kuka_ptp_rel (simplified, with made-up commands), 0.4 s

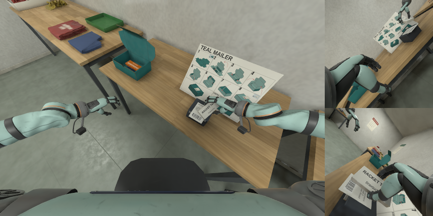R joints 32 93 -56 130 8 -7 70, 401 -235 150, 29 29 -91, 64 65 41, 45, tips 13 10 105, 17 67 105, 3 67 105. L joints 11 86 -30 130 66 -15 12, 398 233 152, 28 -28 -92, -64 65 -40, 51, tips 13 -7 105, 18 -71 106, 4 -71 105. Torso joints 263. Base. Head 0 52. Camera 119 -4 595, 53 0 -85, 0 -100 0

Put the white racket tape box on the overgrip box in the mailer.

R: PTP_REL {A1 -0.30, A2 0.03, A3 0.26, A4 -0.11, A5 -0.16, A6 0.22, A7 0.01}
R: GRIP(29.7)
L: PTP_REL {A1 -0.08, A2 -0.22, A3 0.23, A4 0.09, A5 -0.20, A6 -0.40, A7 0.33}
SET_base({forward 40.8, left 84.4, turn_left -4.83})
